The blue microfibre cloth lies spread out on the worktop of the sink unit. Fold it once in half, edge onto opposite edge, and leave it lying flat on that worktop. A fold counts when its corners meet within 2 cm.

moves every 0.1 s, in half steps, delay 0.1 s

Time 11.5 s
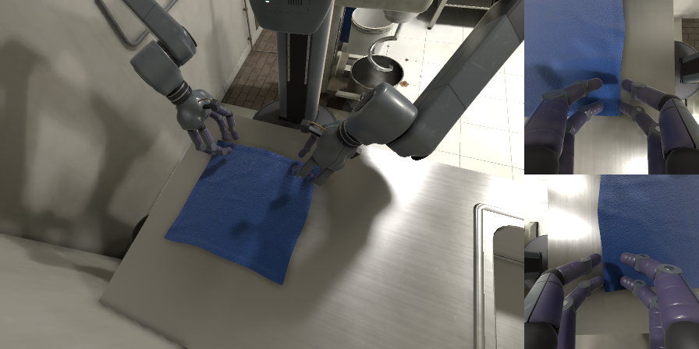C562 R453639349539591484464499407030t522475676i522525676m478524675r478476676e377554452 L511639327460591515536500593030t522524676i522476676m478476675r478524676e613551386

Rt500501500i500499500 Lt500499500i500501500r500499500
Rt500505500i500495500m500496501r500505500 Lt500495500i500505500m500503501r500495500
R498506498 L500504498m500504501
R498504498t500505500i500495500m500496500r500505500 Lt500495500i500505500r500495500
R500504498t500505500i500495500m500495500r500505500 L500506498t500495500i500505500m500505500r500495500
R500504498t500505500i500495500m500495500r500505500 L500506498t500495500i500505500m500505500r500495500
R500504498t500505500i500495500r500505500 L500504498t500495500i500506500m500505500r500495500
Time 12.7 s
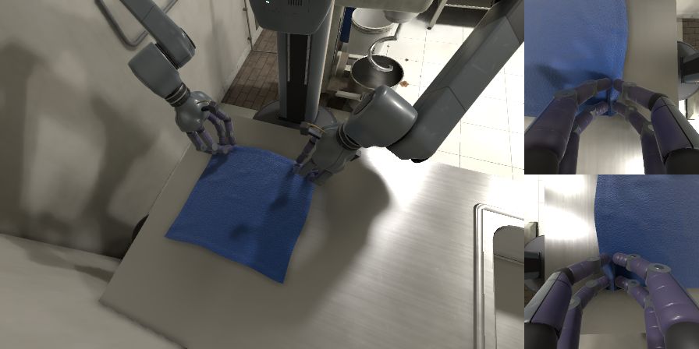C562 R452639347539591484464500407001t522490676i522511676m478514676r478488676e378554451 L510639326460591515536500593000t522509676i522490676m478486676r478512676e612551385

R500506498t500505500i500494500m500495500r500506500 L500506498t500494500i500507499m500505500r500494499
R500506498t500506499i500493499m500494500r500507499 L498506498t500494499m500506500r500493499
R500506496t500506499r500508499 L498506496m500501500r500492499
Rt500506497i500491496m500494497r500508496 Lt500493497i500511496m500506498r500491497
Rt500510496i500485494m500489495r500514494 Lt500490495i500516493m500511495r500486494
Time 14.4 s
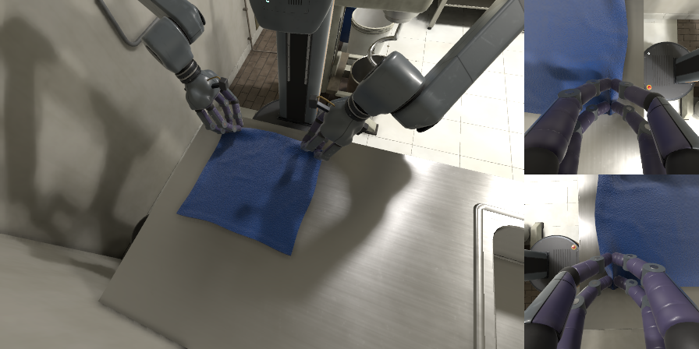C562 R459636364539591484464500407000t522494677i522508678m478512677r478492677e374551460 L517636343460590515536501593000t522506677i522492678m478488677r478509677e624554395

R524498562e486500536 L524496562
R518492550e491498527 L518490550
R506474519e498492514 L506474519
R494454485e504486502 L494454485502498498500
R486440463 L488440463502494498500
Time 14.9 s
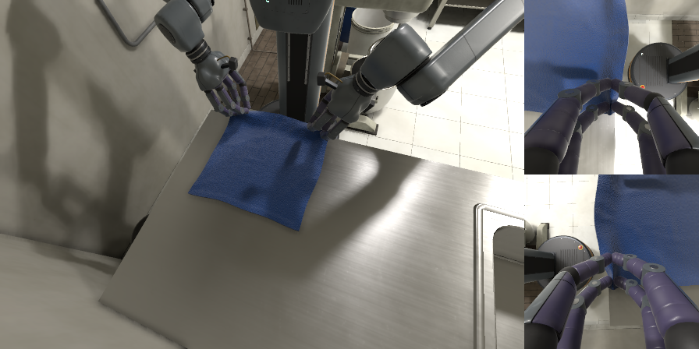C562 R463632376539591484464500407000t522494677i522508678m478512677r478492677e371550469 L521632354460590515535500593000t522506677i522492678m478488677r478509677e635563405

R483436458 L485436458500492500500
R487442461 L485440459500492500500
R490452465 L488452465500492500500
R491470475 L491470475500494500500
R495488489 L495488489
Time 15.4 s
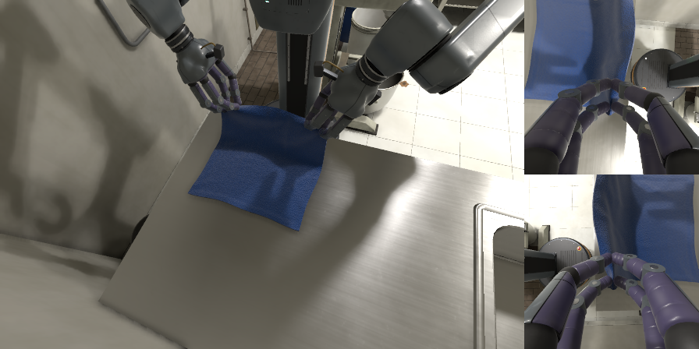C562 R460617366540591485464500407000t522494677i522508678m478512677r478492677e374547466 L517617344460591512529500596000t522506677i522492678m478488677r478509677e628553401

hold
hold
hold
hold
hold
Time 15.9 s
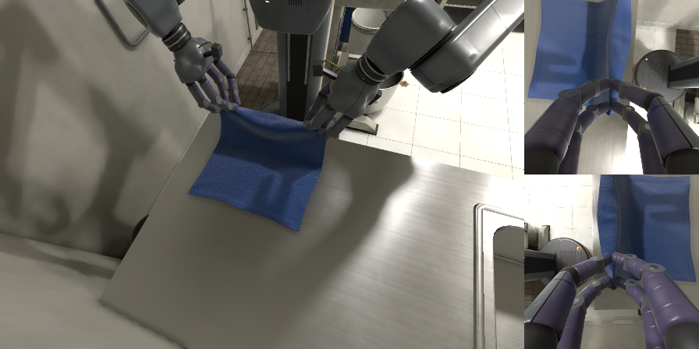C562 R459616365539591485464500407000t522494677i522508678m478512677r478492677e374547465 L517616343460591512528500596000t522506677i522492678m478488677r478509677e627551400

R500500500
hold
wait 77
R494488485e507490493 L494488483500496500500
R486476465e512486482 L488476463500492500500
R479478444e515492470 L479478442500490500500
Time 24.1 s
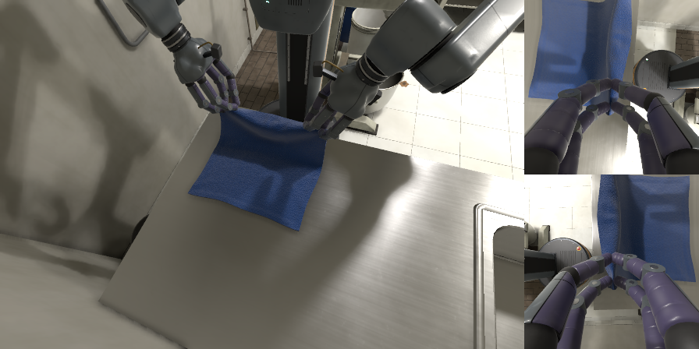C562 R459615364540591485464500407000t522494677i522508678m478512677r478492677e375546465 L516615341459591512527500596000t522506677i522492678m478488677r478509677e627550399

R473488429500502500500e519498459 L473490429500488500500
R471506423e521504453 L471506423500488500500
R471520425e521508453 L471520423498488500500
R473532429 L473532425498488500500
R476538432 L475540428498490502500
